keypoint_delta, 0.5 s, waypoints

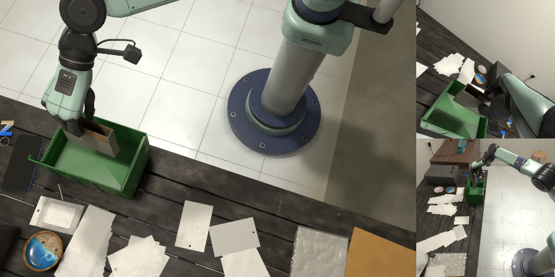R -232 667 277, -5 99 -12, -37 -13 -92, 9, tips 15 30 124, 15 63 126, 6 43 69, -10 41 61, -22 40 55. Camera 902, 3 94 35, 100 -3 0

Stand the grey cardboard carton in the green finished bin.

R481500506495500491501502507t500505499i500496499m500500500r500500500l500500500
